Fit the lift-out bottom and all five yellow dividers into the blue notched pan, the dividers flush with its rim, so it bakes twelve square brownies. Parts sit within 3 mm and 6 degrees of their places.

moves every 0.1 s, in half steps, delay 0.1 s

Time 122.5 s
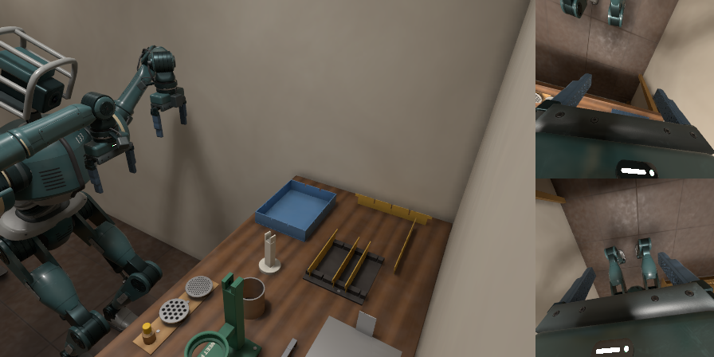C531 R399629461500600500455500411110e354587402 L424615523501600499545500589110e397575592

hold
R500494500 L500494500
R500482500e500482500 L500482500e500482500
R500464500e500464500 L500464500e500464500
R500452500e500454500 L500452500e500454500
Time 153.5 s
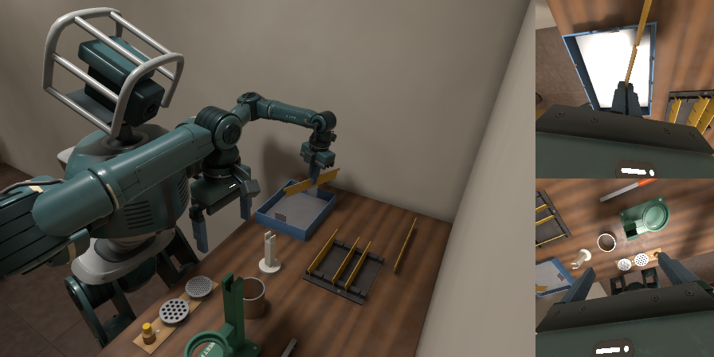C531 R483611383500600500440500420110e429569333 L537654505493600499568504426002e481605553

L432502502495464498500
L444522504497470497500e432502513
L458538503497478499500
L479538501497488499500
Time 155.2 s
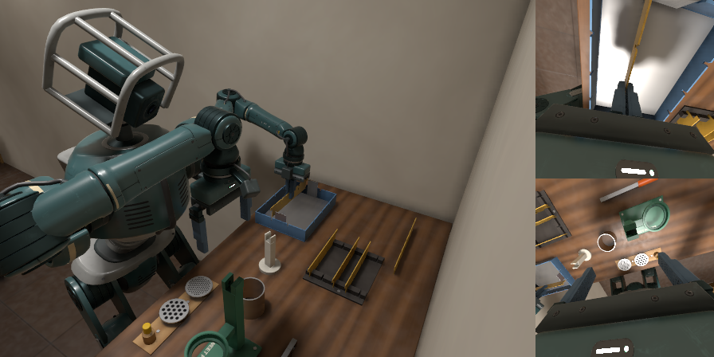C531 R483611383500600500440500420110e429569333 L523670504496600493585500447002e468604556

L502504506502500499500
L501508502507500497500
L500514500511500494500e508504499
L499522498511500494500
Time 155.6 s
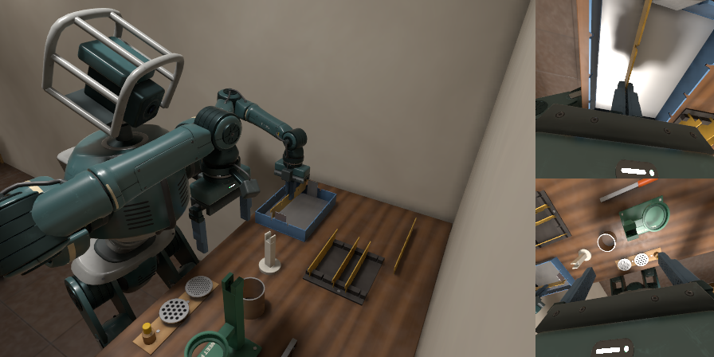C531 R483611383500600500440500420110e429569333 L523672505498600497585500447002e469604556

L499528498507500495500
L499530498
L497526499
L497516499
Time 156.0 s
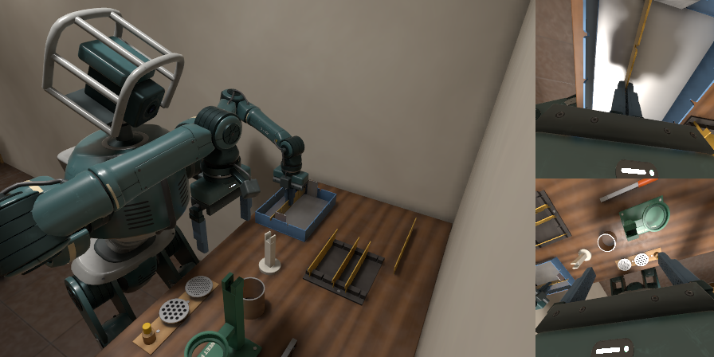C531 R483611383500600500440500420110e429569333 L523677504500600501585500447002e471604555

L500506500
hold
hold
L500506500500500500522
hold
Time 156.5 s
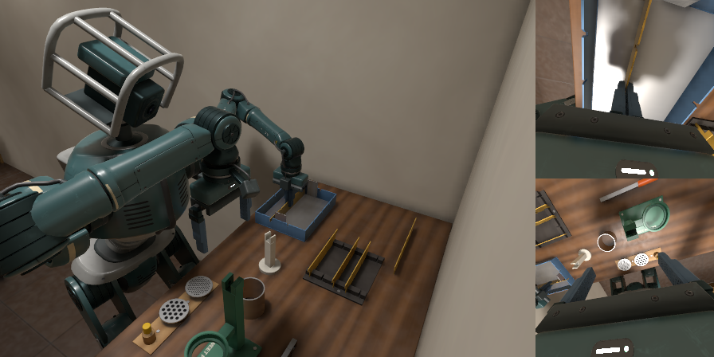C531 R483611383500600500440500420110e429569333 L523678504500600500585500447006e471604555

hold
hold
hold
hold
L500484500
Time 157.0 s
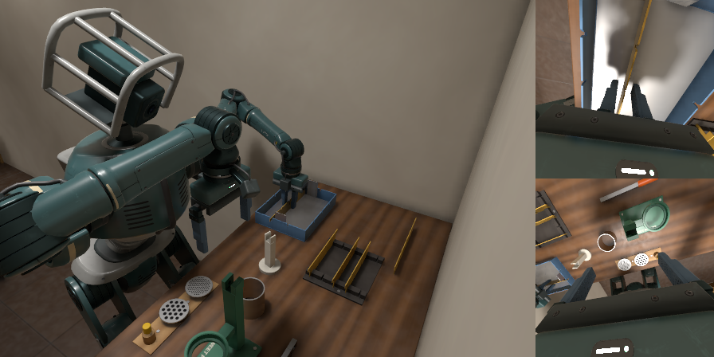C531 R483611383500600500440500420110e429569333 L523678504500600500585500447024e471604555

L500456500
L512434493
L530426482e525510497
L556442468499500498500e559514491
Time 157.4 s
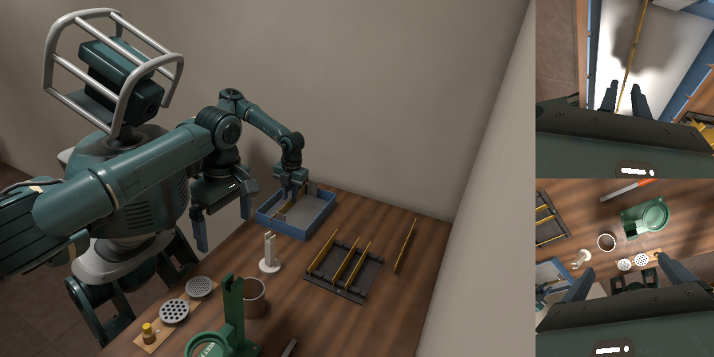C531 R483611383500600500440500420110e429569333 L524668503500600500585500447024e472604555

L581470453497500497500e590516479
L597492444497500497500e606514469
L602502440499500496500
L603502440498500494500
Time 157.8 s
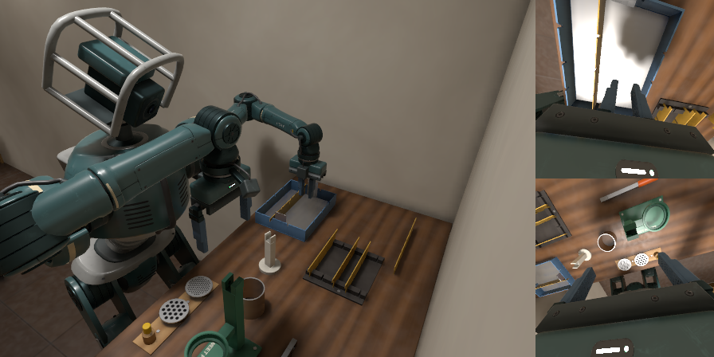C531 R483611383500600500440500420110e429569333 L541662494502600498585497447024e493607549

L602502440498500494500
L602500440498500494500
L602500440498500494500
L604502442498500494500
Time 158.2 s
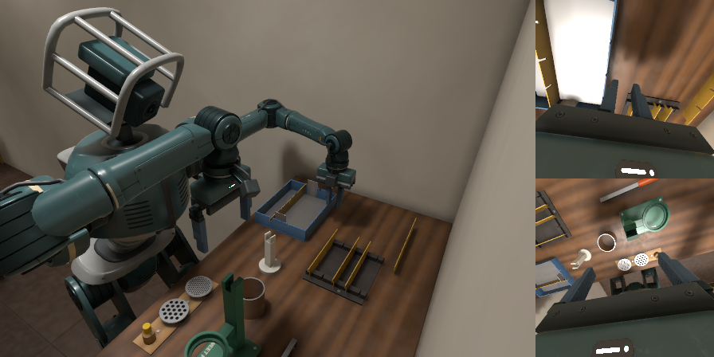C531 R483611383500600500440500420110e429569333 L562662481505600497585494448024e511610537

L604502442498500494500
L602502442498500494500
L602500442498500494500e561506413
L604500442497500493500e557500406
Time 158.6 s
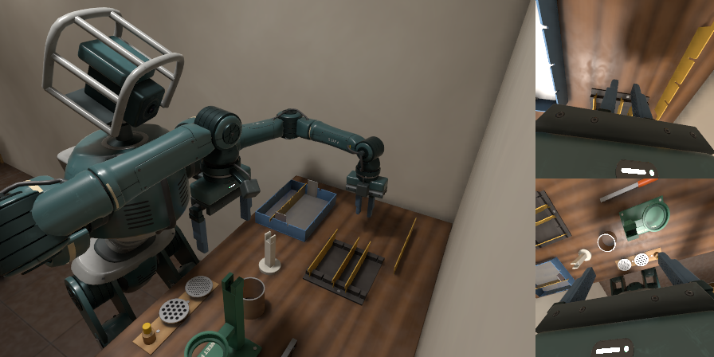C531 R483611383500600500440500420110e429569333 L584662469507600495585491448024e526612519

L604500442497500493500e551496397
L592512448e540504397
L571530461500500494500
L545542477
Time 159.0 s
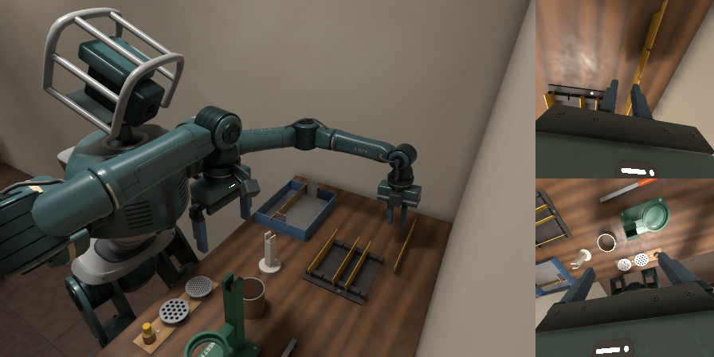C531 R483610383500600500440500420110e429569333 L603664457510599493585488448024e535613499

L521534492
L507522502
L501512504
hold
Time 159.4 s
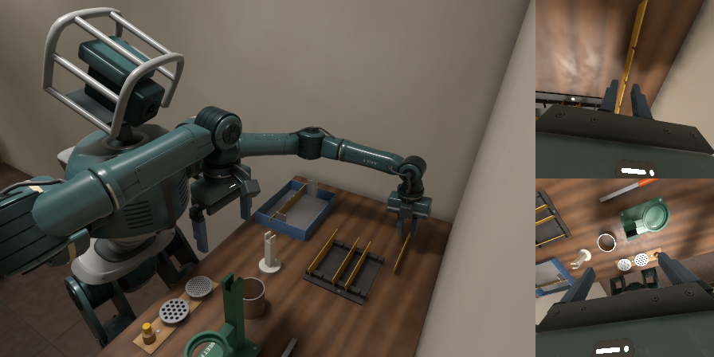C531 R483611383500600500440500420110e429569333 L607670455511599493584487448024e535615496

hold
hold
L502522495498498501500
L502542489
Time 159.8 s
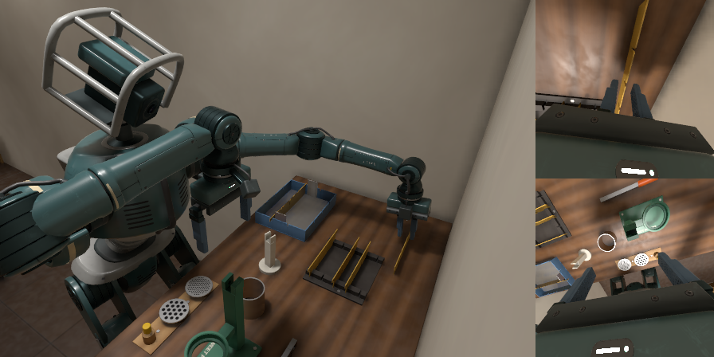C531 R483611383500600500440500420110e429569333 L607672455512599493585486448024e535616495

L500544489
L500530496
L500514500499500498500
hold
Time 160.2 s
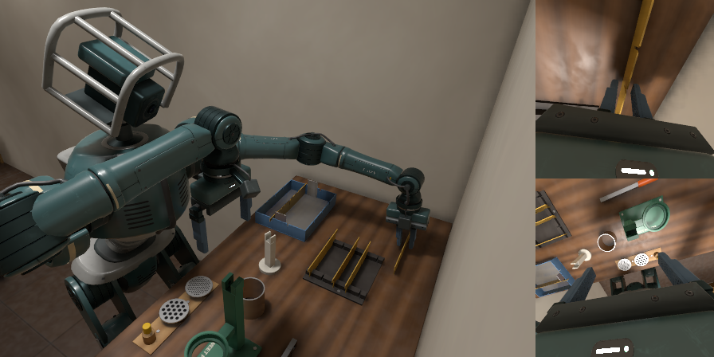C531 R483611383500600500440500420110e429569333 L607679453512599492585486449024e535619494

hold
L500500500500500500476
hold
hold
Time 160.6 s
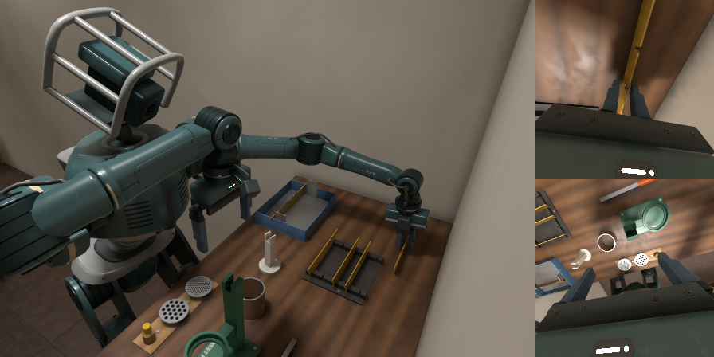C531 R483611383500600500440500420110e429569333 L607679453512599492585486449010e535619494

hold
hold
hold
L500494500
L500472500
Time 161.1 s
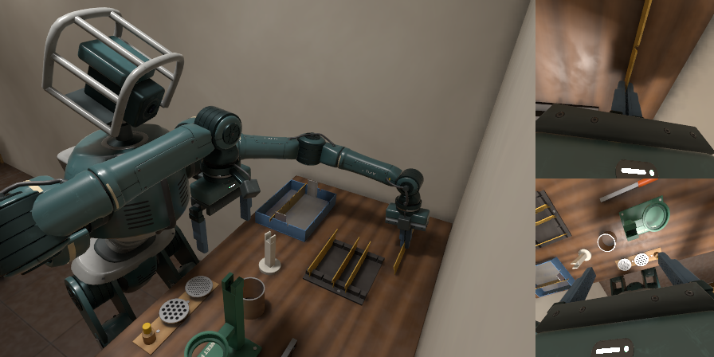C531 R483611383500600500440500420110e429569333 L607679453512599492585486449002e535619494

L501446502
L501422502
L494410502
L470420516501500502500
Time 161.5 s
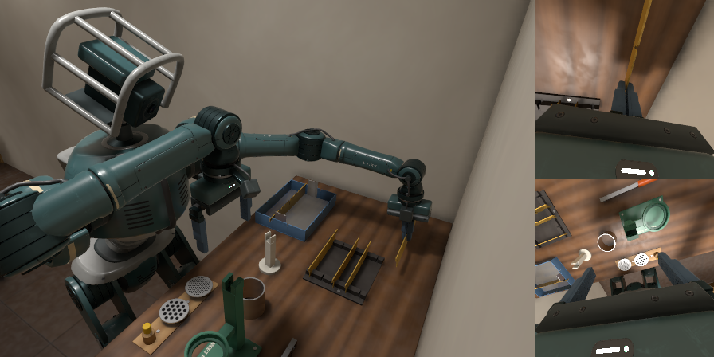C531 R483611383500600500440500420110e429569333 L607666454512599492585486449002e535613496

L441442537500500504500
L419470552500500506500
L408488556501500508500
L403498556499500509500
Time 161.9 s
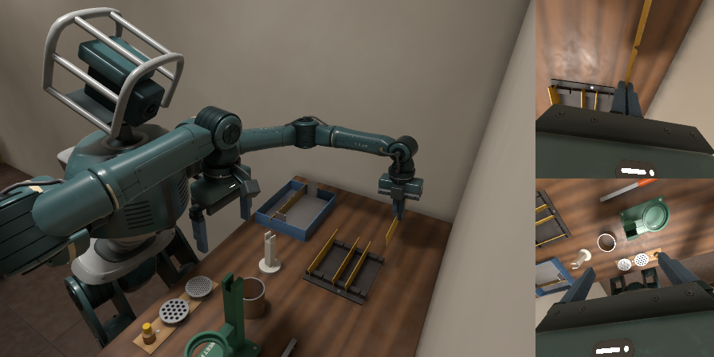C531 R483611383500600500440500420110e429569333 L595656461510599493585488449002e529611514

L402498558499502509500
L402498558499502509500
L401498556501500508500
L401498556501500508500
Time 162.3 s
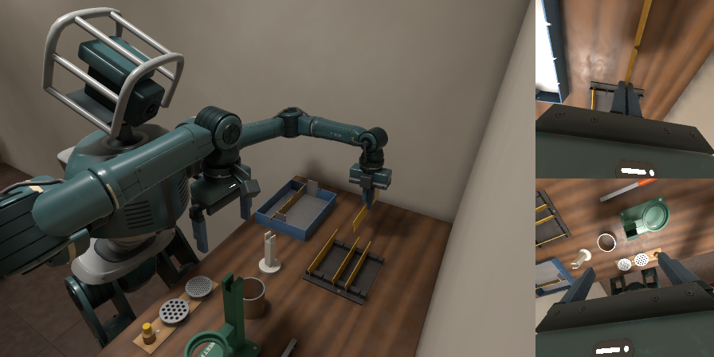C531 R483611383500600500440500420110e429569333 L575655473505600492585491448002e517610531

L402498558501502508500
L404498557499502509500
L404498557499500509500e420494560
L402498558501500508500e413500554
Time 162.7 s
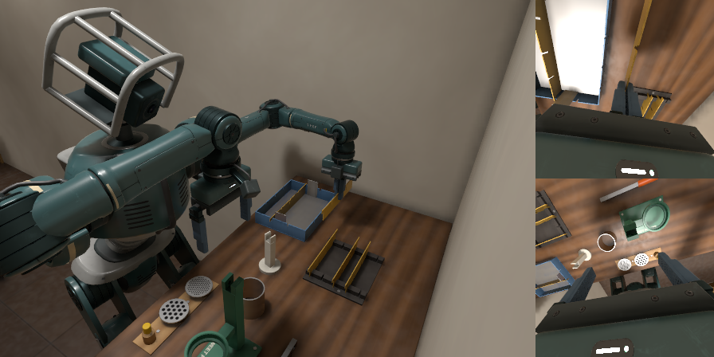C531 R483611383500600500440500420110e429569333 L555655485501600493585496447002e501608545

L405502555501500508500
L426522543
L449540530500500504500
L473540514
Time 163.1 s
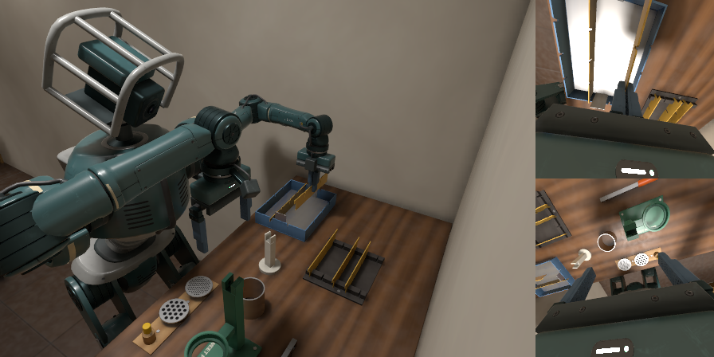C531 R483611383500600500440500420110e429569333 L538657495497600493585499448002e485607552

L491528505
L500516500
hold
L500502500
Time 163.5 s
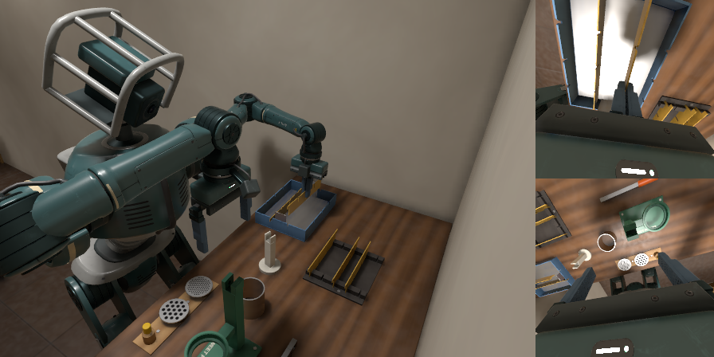C531 R483611383500600500440500420110e429569333 L536663496496600493585500448002e484607552

hold
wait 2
L502506499
L502516499
L500526500
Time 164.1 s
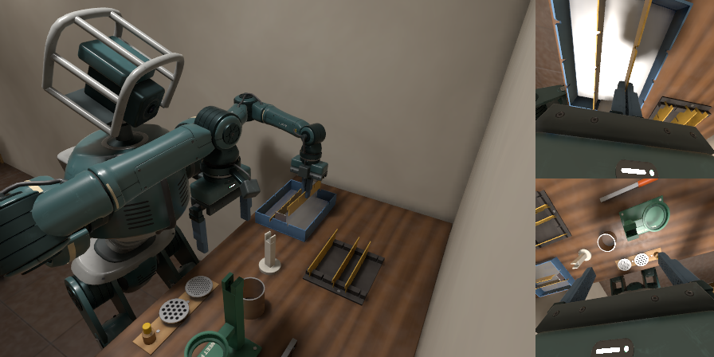C531 R483611383500600500440500420110e429569333 L536664496496600493585500448002e484607552

L498532501
L500526500
L501516502
L501508504
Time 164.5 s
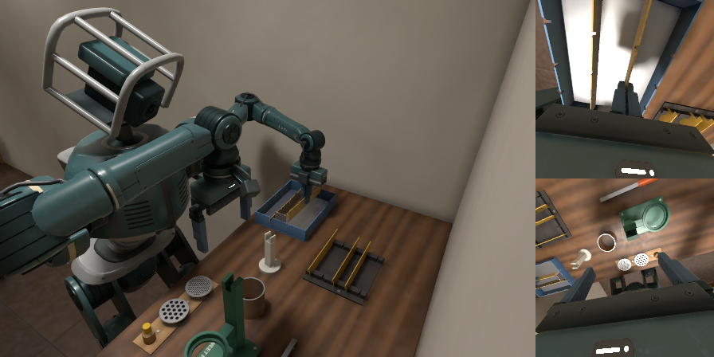C531 R483611383500600500440500420110e429569333 L536669496496600493585500448002e485606552

L501504504
L501508502505502496500
L499514498511502494500
L499522496511500494500
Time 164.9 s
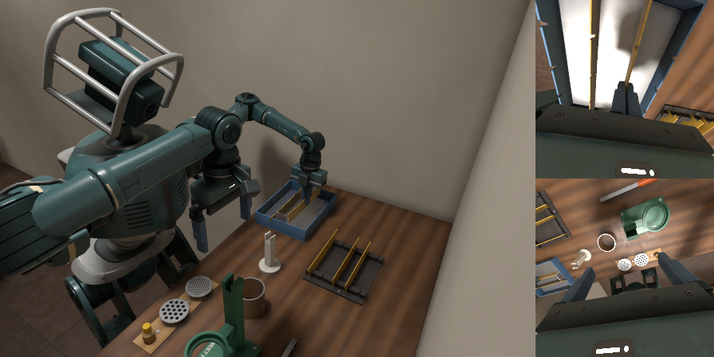C531 R483611383500600500440500420110e429569333 L536671497498600496585499447002e485606552

L499528496e511506496
L497530499502500499500
L500526500
L498516501
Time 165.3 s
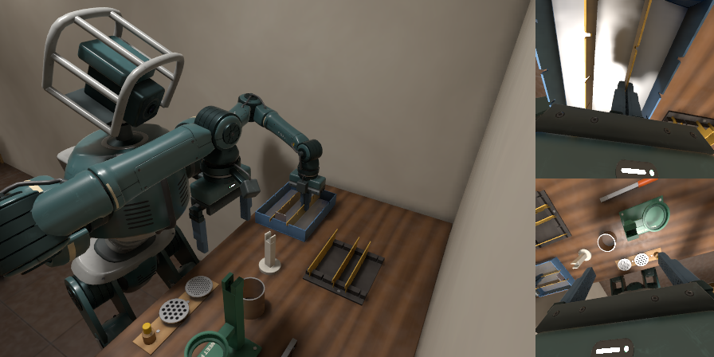C531 R483611383500600500440500420110e429569333 L536677496499600499585500447002e487606551

hold
hold
L500504500500500500522
hold
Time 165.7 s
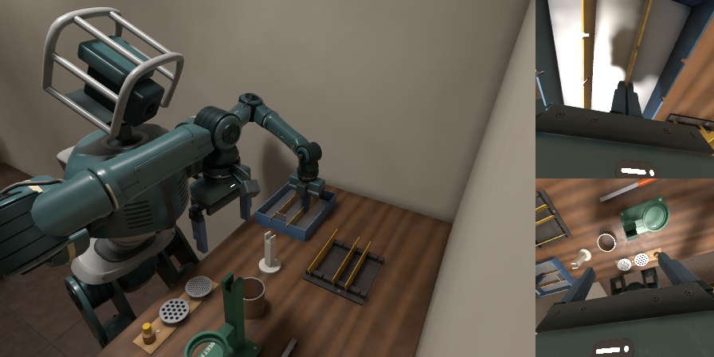C531 R483611383500600500440500420110e429569333 L536678496500600500585500447008e487606551

hold
hold
L499494498
L500472500
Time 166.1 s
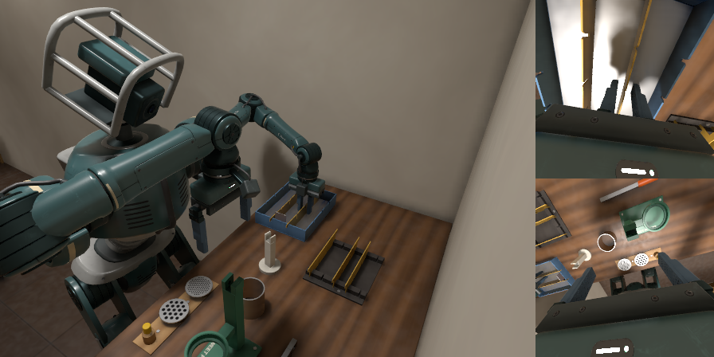C531 R483611383500600500440500420110e429569333 L536678496500600500585500447024e487606551

L503444497
L510428481
L519428459
L533452430
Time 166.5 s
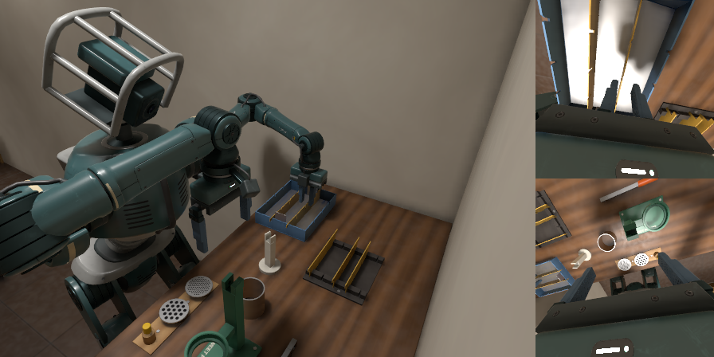C531 R483611383500600500440500420110e429569333 L538665492500600499585499447024e490607550

L544480407
L546496395
L548498394
L548498394
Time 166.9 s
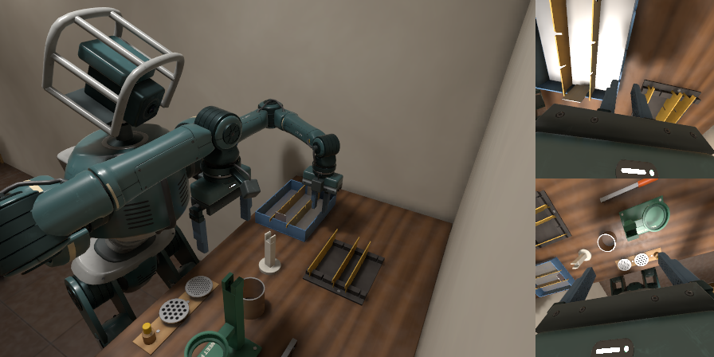C531 R483611383500600500440500420110e429569333 L547662472500600500585500447024e510609537

L548498394
L548498394e576504407
L548496394
L548496394
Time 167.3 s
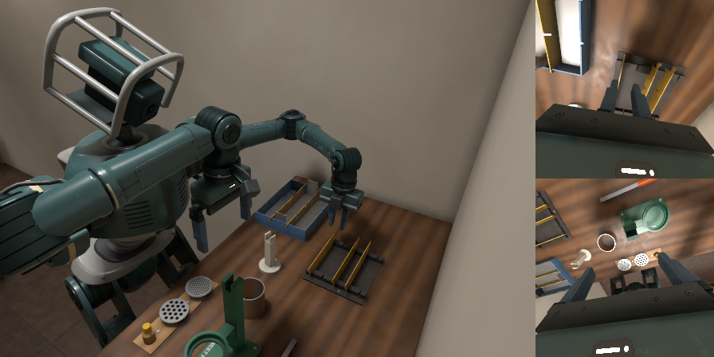C531 R483611383500600500440500420110e429569333 L557661449499600500585500447024e527611518

L545502398
L537520418
L527536441
L515538471
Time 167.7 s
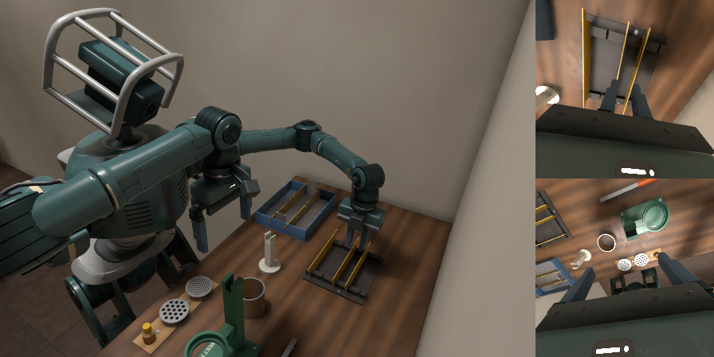C531 R483611383500600500440500420110e429569333 L565664432499600500585501447024e534613500

L507528489
L501516502
L501508502
hold
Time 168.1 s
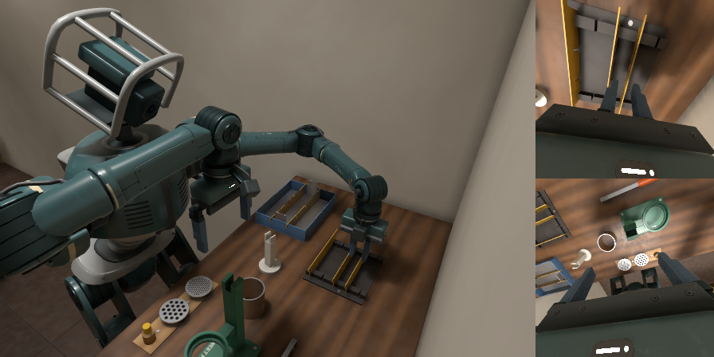C531 R483611383500600500440500420110e429569333 L566668430500600499585500447024e534614499

hold
hold
L502524495502500499500
L505546490
L504548492502500499500
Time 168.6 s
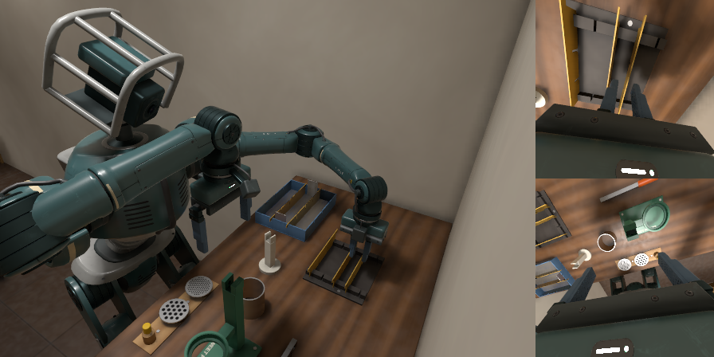C531 R483611383500600500440500420110e429569333 L566671430500600500585500447024e535616497

L503530497
L500514500
hold
hold
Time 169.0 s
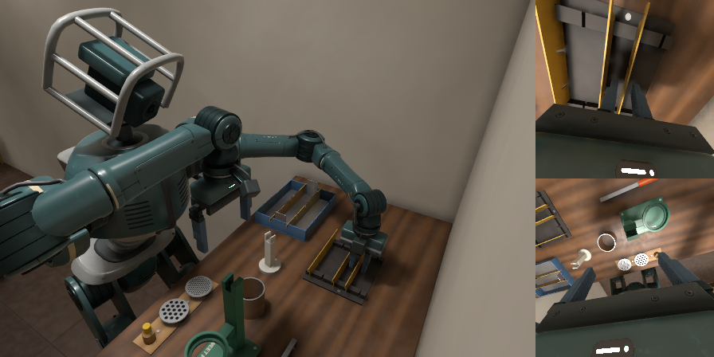C531 R483611383500600500440500420110e429569333 L567677429500600500585500447024e535618497

L500500500500500500476
hold
hold
hold
hold
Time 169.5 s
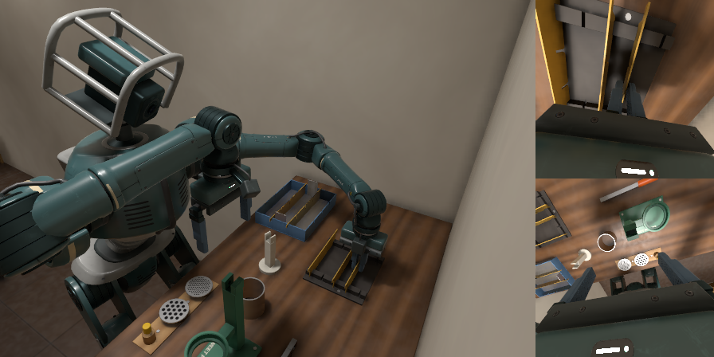C531 R483611383500600500440500420110e429569333 L567677429500600500585500447002e535618497

hold
L500496500
L500472500
L500444500
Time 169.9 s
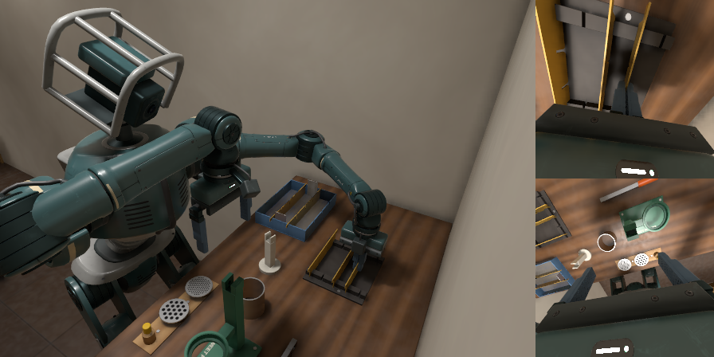C531 R483611383500600500440500420110e429569333 L567675429500600500585500447002e535617497

L500420500
L498410505500504500500
L491426527500516500500
L483456551499528503500
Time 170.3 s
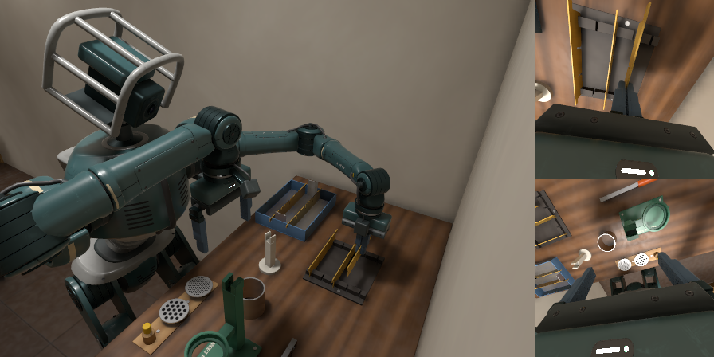C531 R483611383500600500440500420110e429569333 L566659431501600500582500443002e534611499

L478480568499536503500
L477492569497538503500
L475498569499538503500
L475498569500536504500
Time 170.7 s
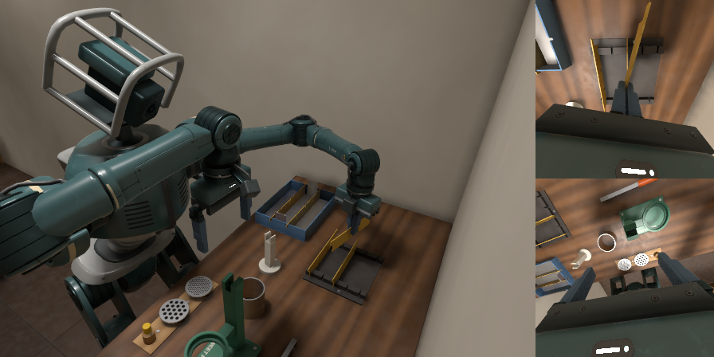C531 R483611383500600500440500420110e429569333 L561656445499600499565500424002e529611513

L475498569500536504500
L475498569499538503500
L475498569499538503500
L477496569499538503500
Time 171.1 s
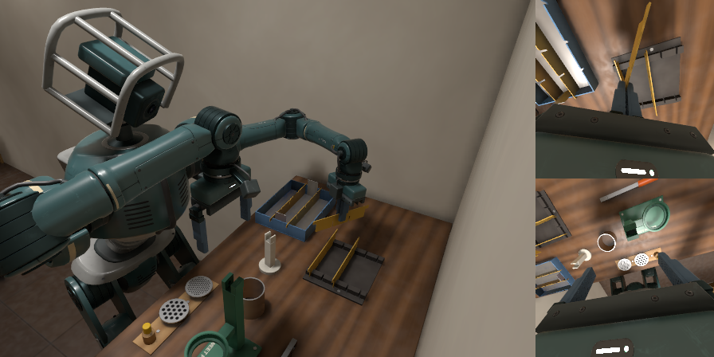C531 R483611383500600500440500420110e429569333 L555656460497600499542500409002e521610526

L477496569500538504500
L475496569500538504500
L475498571499538503500
L477498570499538503500
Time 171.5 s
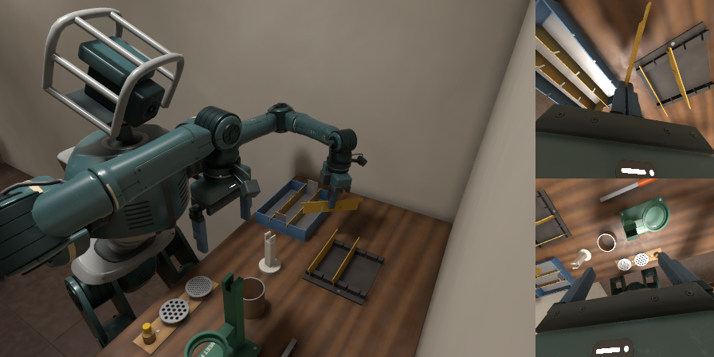C531 R483611383500600500440500420110e429569333 L550655475495600499515500401002e511609537

L477496569501536504500
L477496569501536504500
L477498569501538502500e448500537
L475498571499538503500e447504535
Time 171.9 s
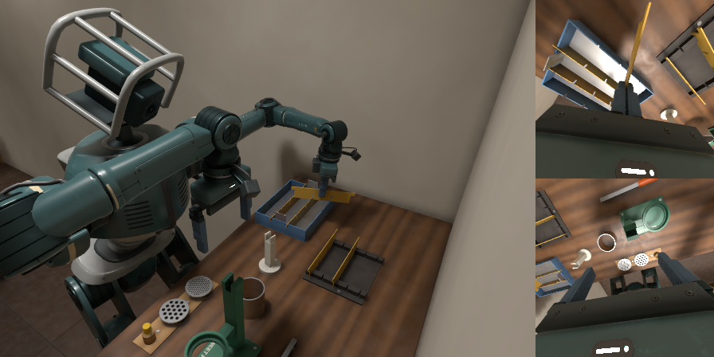C531 R483611383500600500440500420110e429569333 L545655489493600501488500401002e500608545

L475496571501538504500
L477496570501538504500
L477498570501538504500
L477502569501536502500
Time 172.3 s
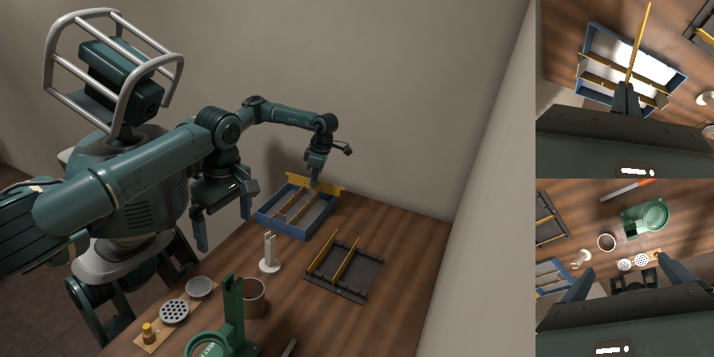C531 R483611383500600500440500420110e429569333 L540654504491600504462500408002e489608551

L480522555501530502500
L486542537501522502500
L494542519
L498528507
